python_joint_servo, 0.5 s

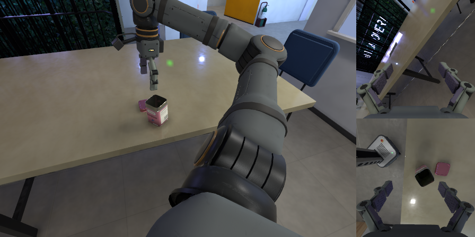R joints 18 95 99 103 -103 -41, 413 -470 239, 5 9 -99, 78 -62 -2, 106. L joints 21 37 88 91 -63 74, 638 257 131, 61 -71 -34, -65 -21 -73, 106. Torso joints 814. Camera 91 -72 551, 33 -63 -70, -89 -46 0
right.servo_j([0.312, 1.657, 1.729, 1.794, -1.795, -0.708])
right.gripper.move(0.106)
left.servo_j([0.373, 0.640, 1.530, 1.588, -1.105, 1.292])
left.gripper.move(0.106)
torso.move(0.814)

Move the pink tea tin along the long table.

right.servo_j([0.268, 1.571, 1.576, 1.766, -1.789, -1.122])
left.servo_j([0.474, 0.231, 1.288, 1.384, -1.041, 1.555])
torso.move(0.812)
